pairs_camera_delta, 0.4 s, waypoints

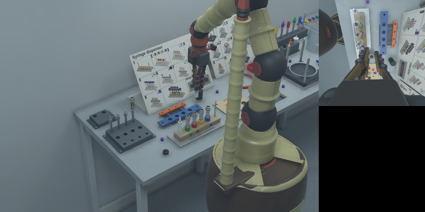R 168 -97 2223, 0 80 59, -59 -48 65, 15. Base. Camera 1460, -1 -81 -59

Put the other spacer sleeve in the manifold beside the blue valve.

position x=+84 y=+3 z=-1 rotation rx=-0.6 ry=+0.3 rz=-0.4 grip=-15 | base forward=+0 left=+0 turn_left=+0.0
